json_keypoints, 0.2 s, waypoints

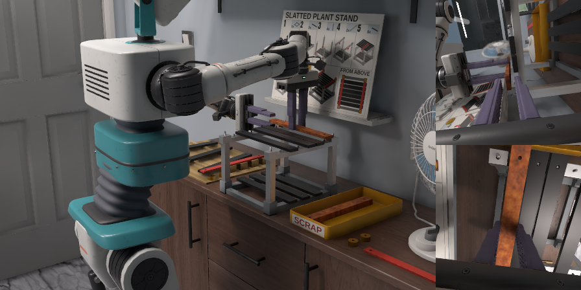R 573 15 208, 0 0 -100, -100 -6 0, 29. L 565 145 200, 7 -100 0, 0 0 -100, 24. Base. Camera -528 -1361 642, 49 83 -27, 86 -51 -2
{"right": {"points": [573.1, 15.2, 327.7, 597.4, 16.7, 207.7, 548.7, 13.6, 207.7]}, "left": {"points": [556.9, 264.7, 200.0, 564.9, 145.0, 177.9, 564.9, 144.9, 221.7]}, "base": [0.0, 0.0, 0.000]}

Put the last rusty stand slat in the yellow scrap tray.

{"right": {"points": [573.1, 15.2, 328.7, 583.1, 15.8, 208.7, 563.1, 14.5, 208.7]}, "left": {"points": [556.0, 278.2, 200.0, 564.0, 158.5, 177.9, 564.1, 158.5, 221.7]}}
